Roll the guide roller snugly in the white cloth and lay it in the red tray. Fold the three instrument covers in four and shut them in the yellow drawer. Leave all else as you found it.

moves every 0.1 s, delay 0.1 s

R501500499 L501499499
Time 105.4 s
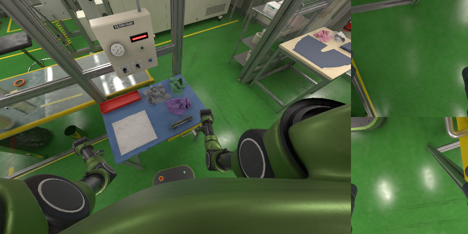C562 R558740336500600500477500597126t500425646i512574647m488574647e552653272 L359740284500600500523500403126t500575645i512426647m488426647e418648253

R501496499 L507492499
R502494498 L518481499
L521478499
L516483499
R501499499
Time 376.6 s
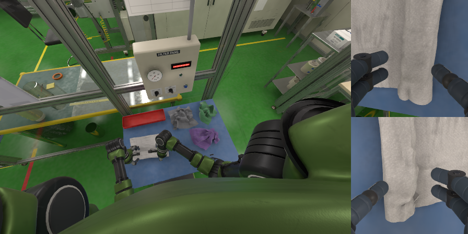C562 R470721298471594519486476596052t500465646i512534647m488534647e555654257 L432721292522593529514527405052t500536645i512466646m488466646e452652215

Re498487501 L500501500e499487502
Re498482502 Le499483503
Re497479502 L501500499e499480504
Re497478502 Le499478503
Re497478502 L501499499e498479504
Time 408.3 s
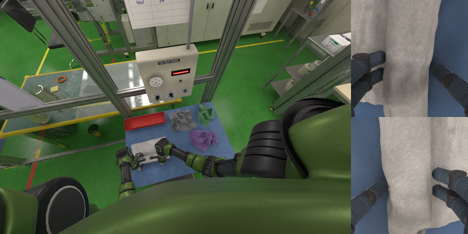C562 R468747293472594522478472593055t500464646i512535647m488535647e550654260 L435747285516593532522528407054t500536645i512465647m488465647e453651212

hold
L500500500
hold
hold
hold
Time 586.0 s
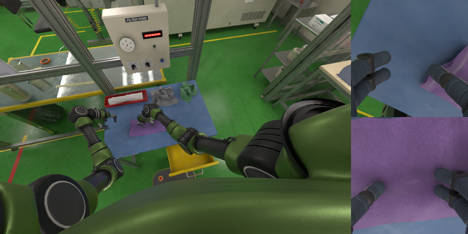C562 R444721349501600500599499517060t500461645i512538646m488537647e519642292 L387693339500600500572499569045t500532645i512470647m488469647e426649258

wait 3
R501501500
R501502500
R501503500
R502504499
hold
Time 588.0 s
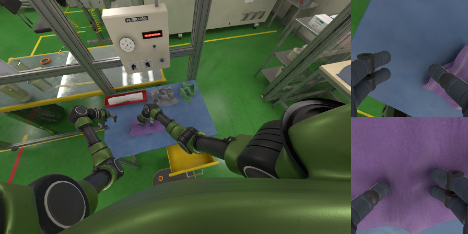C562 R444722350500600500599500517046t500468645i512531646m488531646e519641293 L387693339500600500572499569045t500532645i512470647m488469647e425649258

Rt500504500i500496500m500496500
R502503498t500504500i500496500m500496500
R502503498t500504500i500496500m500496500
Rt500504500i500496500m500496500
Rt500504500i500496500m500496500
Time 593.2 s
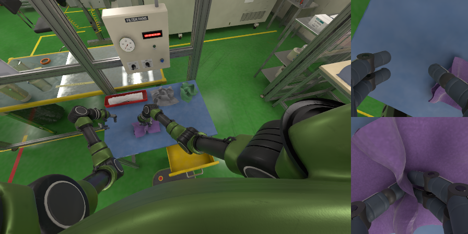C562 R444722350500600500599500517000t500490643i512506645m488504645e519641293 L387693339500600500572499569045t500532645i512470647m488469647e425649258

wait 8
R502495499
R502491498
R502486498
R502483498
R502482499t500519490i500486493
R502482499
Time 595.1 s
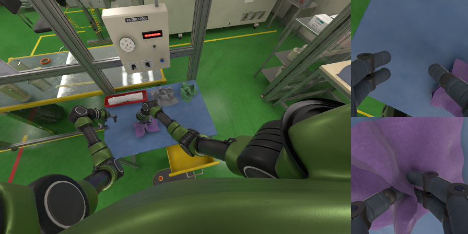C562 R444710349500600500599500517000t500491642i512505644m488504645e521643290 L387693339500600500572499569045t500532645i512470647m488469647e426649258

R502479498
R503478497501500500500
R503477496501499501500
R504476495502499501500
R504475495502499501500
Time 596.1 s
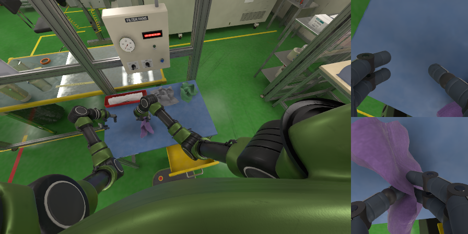C562 R446691347499600504598500519000t500491642i512504644m488504645e525646286 L387693339500600500572499569045t500532645i512470647m488469647e426649258

R505475495502499500500
R504482496502499500500
hold
hold
hold
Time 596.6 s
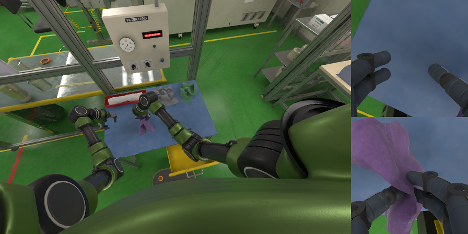C562 R447684345498600507598500520000t500491642i512504644m488504645e525646285 L387693339500600500572499569045t500532645i512470647m488469647e426649258

hold
hold
hold
hold
hold
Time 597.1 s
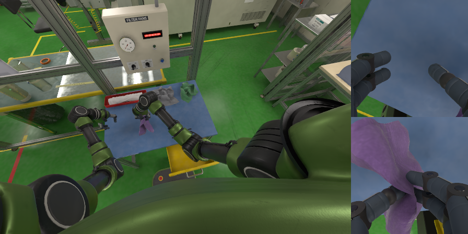C562 R447684345499600507598500520000t500491642i512504644m488504645e525646285 L387693339500600500572499569045t500532645i512470647m488469647e426649258

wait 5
R511498491500500499500
R521497483499499498500
R530497476499499497500
R533497474498499497500
R533497474498499497500
R533497474498499496500
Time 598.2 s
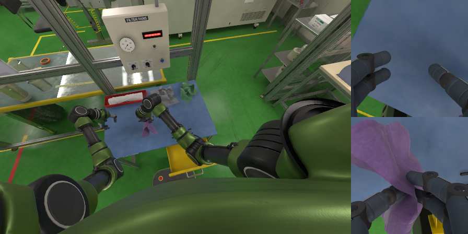C562 R458683337502600505598497521000t500491642i512504644m488504645e532650278 L387693339500600500572499569045t500532645i512470647m488469647e425649258

R532497474499499496500
R532498474499499496500
R532498474499499496500
R533498474498499496500
R533498475498500496500
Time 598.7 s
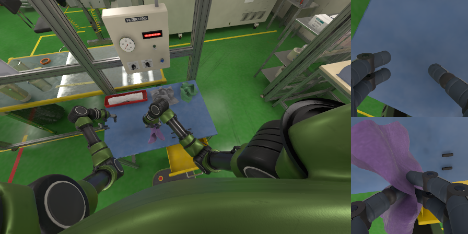C562 R469682327506600504597493523000t500491642i512504644m488504645e541653269 L387693339500600500572499569045t500532645i512470647m488469647e425649258

R533498475498500496500
R533499475500500496500
R533500475500499495500
R534501475501499494500
R534502476501500494500
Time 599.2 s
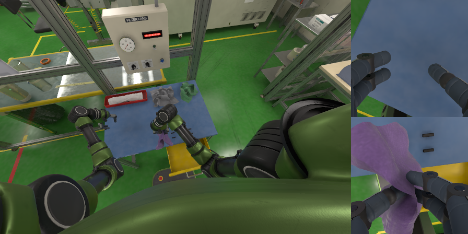C562 R483682317512599503596487523000t500491642i512504644m488504645e550654260 L387693339500600500572499569045t500532645i512470647m488469647e425649258

R534502477501500494500
R534502477501500494500
R534502477501500494500
R534503476502500494500
R534503476502500494500
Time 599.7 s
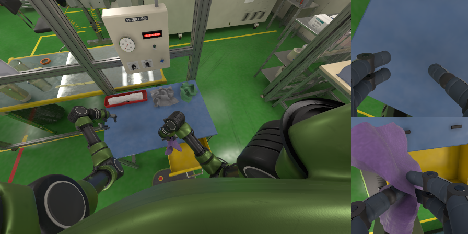C562 R497683308521598505595479523000t500491642i512504644m488504645e560653250 L386693339500600500572500569045t500532645i512470647m488469647e425649258

R534503477502500494500
R534504479501500493500
R533506481501500493500
R532509485501500493500
R532512489501500493500
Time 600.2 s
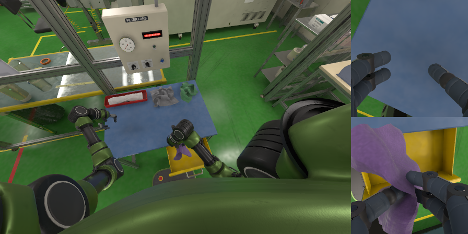C562 R511685299529595507593470523000t500491642i512504644m488504645e570650240 L386693339500600500572500569045t500532645i512470647m488469647e425649258

R532515493502500493500
R531518495502500493500
R530519497502500493500
R530519497502500493500
R531519498502500493500
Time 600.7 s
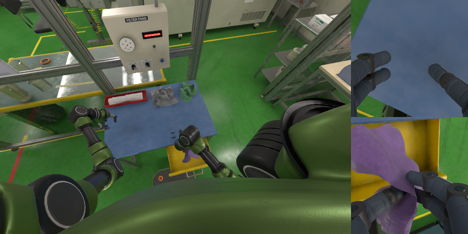C562 R524692297539592509589460522000t500491642i512504644m488504645e575647232 L386693339500600500572500569045t500532645i512470647m488469647e425649258

R530519498502500493500
R531520498502500492500
R529519498502500493500
R528519498502500493500
R526520499502500494500
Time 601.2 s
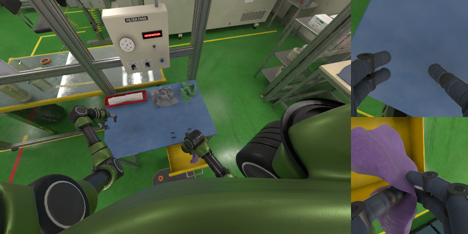C562 R536700297548587511585451521000t500491642i512504644m488504645e577644225 L386693339500600500572500569045t500532645i512470647m488469647e425649258

R523521500501500495500
R520521501501500496500
R516521502501500497500
R515521502501500497500
R514522502501500497500
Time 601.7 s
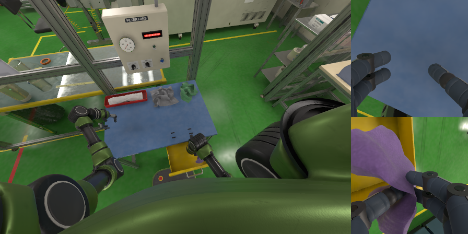C562 R545709297554584512581445520000t500491642i512504644m488504645e575643221 L386693339500600500572500569045t500532645i512470647m488469647e425649258

R514522502501500497500
R513522502
R513520502501500498500
R509514501
R505507500
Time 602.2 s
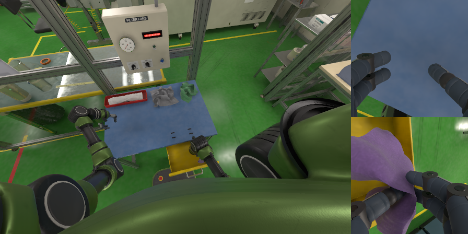C562 R551718299557581513579442519000t500491642i512504644m488504645e571643219 L386693339500600500572500569045t500532645i512470647m488469647e425649258

R502502500
hold
hold
hold
hold
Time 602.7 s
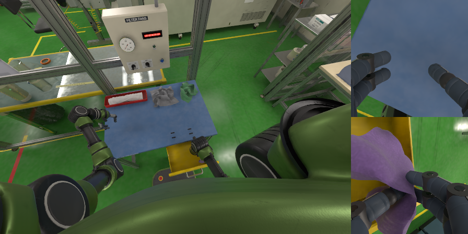C562 R552719299557581514579441519000t500491642i512504644m488504645e571643219 L386693339500600500572500569045t500532645i512470647m488469647e425649258

hold
hold
hold
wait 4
R498505499
R497510498
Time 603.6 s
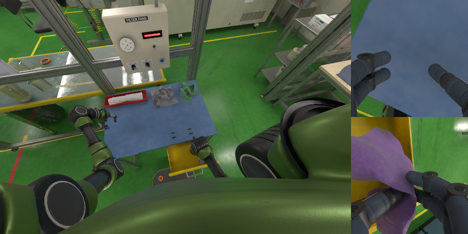C562 R552719299557581513579441519000t500491642i512504644m488504645e571643219 L386693339500600500572500569045t500532645i512470647m488469647e425649258

R495514498
R495515498
R494516498
R493516497
R491516497500499500500
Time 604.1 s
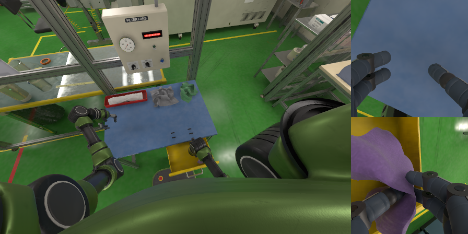C562 R549725298557581514579441519000t500491642i512504644m488504645e573644223 L386693339500600500572500569045t500532645i512470647m488469647e425649258

R490516497
R488516497
R487516496500500499500
R485516495
R485516495
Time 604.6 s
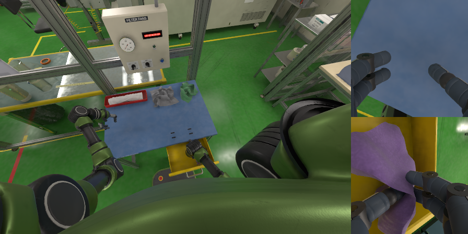C562 R545732297558580514578441520000t500491642i512504644m488504645e575646229 L386693339500600500572500569045t500532645i512470647m488469647e425649258

R485516496
R486515496501500500500
R485515496
R485514495501500499500
R485513495
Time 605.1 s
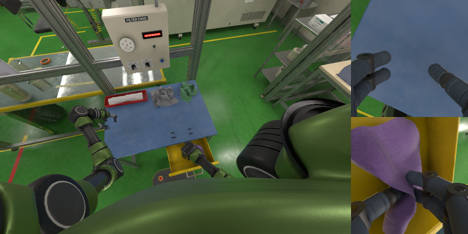C562 R538738296559580515577440519000t500491642i512504644m488504645e575648236 L386693339500600500572500569045t500532645i512470647m488469647e425649258

R485512495
R485512496
R485512495
R485512496500500500500
R485511496
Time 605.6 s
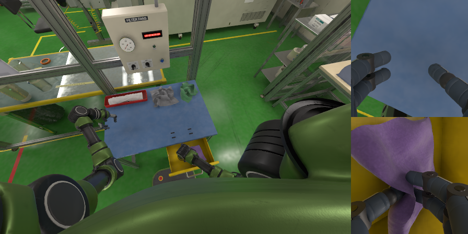C562 R532743294559579515577439519000t500491642i512504644m488504645e573650243 L386693339500600500572500569045t500532645i512470647m488469647e425649258

R486510496
R486508495
R486507495500500500500
R486506496
R487505496
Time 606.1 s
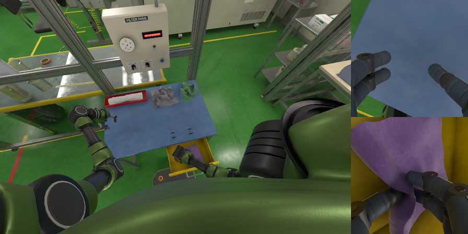C562 R526747292560579515576438519000t500491642i512504644m488504645e570652248 L386693339500600500572500569045t500532645i512470647m488469647e425649258

R487504496
R487504496
R488504496
R488504497
R488503497
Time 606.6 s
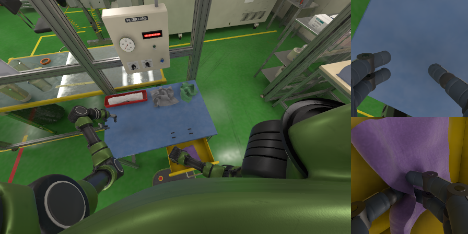C562 R520750291560579515576438519000t500491642i512504644m488504645e567653251 L386693339500600500572500569045t500532645i512470647m488469647e425649258

R492502497
hold
R499500499
hold
hold
hold
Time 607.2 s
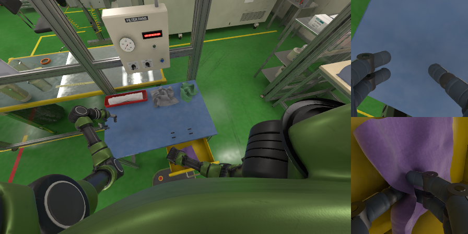C562 R517750290560579515576438519000t500491642i512504644m488504645e565653252 L386693339500600500572500569045t500532645i512470647m488469647e425649258

hold
R501502499
R501504499
R500506499
R500507500
R500507500
R501507499
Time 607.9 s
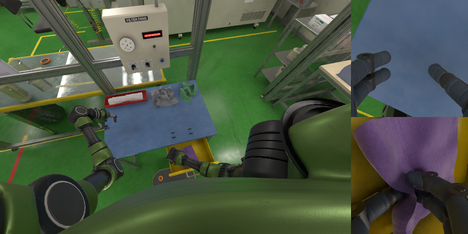C562 R517752290560579515576438519000t500491642i512504644m488504645e564653253 L386693339500600500572500569045t500532645i512470647m488469647e425649258

R501505499
hold
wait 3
R501500499t500512494i500494496m500491495
R500499499t500498500i500507501m500506500
Rt500488503i500516503m500516502
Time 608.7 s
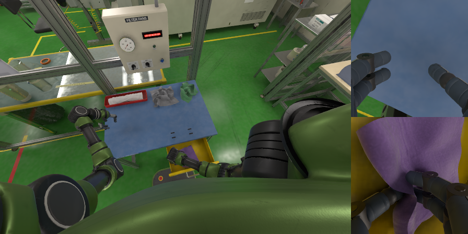C562 R517753290560579515576438519000t500491642i512505644m488505645e563653253 L386693339500600500572500569045t500532645i512470647m488469647e425649258

R500498499t500486503i500517503m500517502
R499498499
R498497499t500495501i500506500m500506500
R497496498t500496501i500501500
R495495498
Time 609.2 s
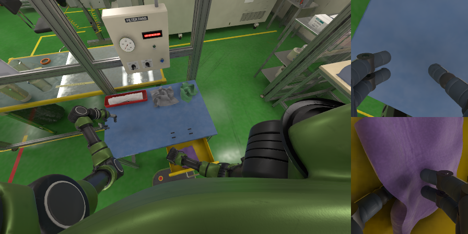C562 R516752290560579515576438519026t500478645i512521647m488521646e564653253 L386693339500600500572500569045t500532645i512470647m488469647e425649258

R494494498
R493492498t500500501
R493491498t500501500
R493488498500501502500
R493485497499501504500
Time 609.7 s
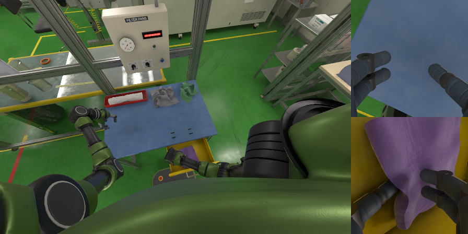C562 R514749289559579515577439519027t500478646i512521647m488521646e563653254 L386693339500600500572500569045t500532645i512470647m488469647e425649258

R493480497498501508500
R493477497497500512500
R494474498497500514500
R495472499496500515500
R496470501496500515500
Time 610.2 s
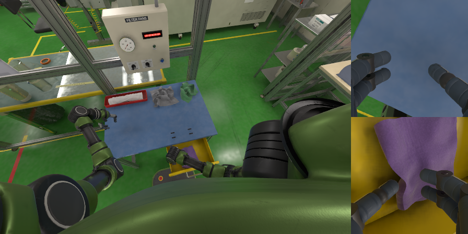C562 R510740289546588511586452521026t500478646i512521647m488521646e571652249 L386693339500600500572500569045t500532645i512470647m488469647e425649258

R498469503496500515500
R499467505497500515500
R500466506497500515500
R500465506497500515500
R500467506497500514500
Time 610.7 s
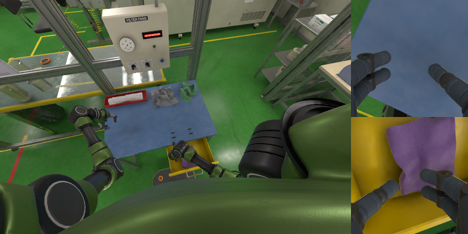C562 R509727291526596506594474523026t500478646i512521647m488521646e577648239 L386693339500600500572500569045t500532645i512470647m488469647e425649258

R501476504498500510500
hold
hold
R500499500
hold
